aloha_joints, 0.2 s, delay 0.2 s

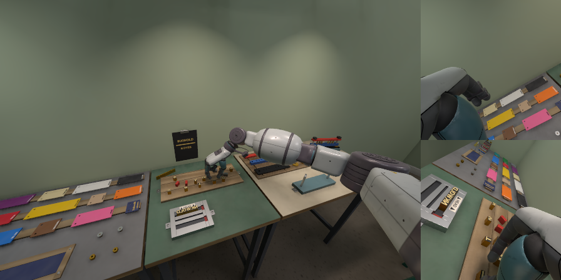R joints 91 56 -72 92 107 -61 -52, 731 -251 66, 0 5 -100, 23 97 4, 12, tips 21 35 153, 23 81 155, 9 54 93. L joints 122 77 -56 122 87 -97 43, 560 378 478, 0 0 -100, -100 0 0, 119, tips 22 14 152, 30 -130 154, 6 -130 154. Torso joints 461. Camera 211 -32 597, 82 -31 -48, -35 -94 0
[2.123, 1.342, -0.977, 2.128, 1.512, -1.697, 0.746, 1.00, 0.022, 0.014, 0.152, 0.030, -0.130, 0.154, 0.006, -0.130, 0.154, 1.588, 0.986, -1.254, 1.599, 1.874, -1.069, -0.904, 0.10, 0.021, 0.035, 0.153, 0.023, 0.081, 0.155, 0.009, 0.054, 0.093, 0.461]

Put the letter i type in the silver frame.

[2.123, 1.342, -0.977, 2.127, 1.512, -1.697, 0.746, 1.00, 0.022, 0.014, 0.152, 0.030, -0.130, 0.154, 0.006, -0.130, 0.154, 1.570, 0.981, -1.255, 1.590, 1.869, -1.057, -0.918, 0.11, 0.021, 0.035, 0.153, 0.023, 0.082, 0.155, 0.009, 0.054, 0.093, 0.461]
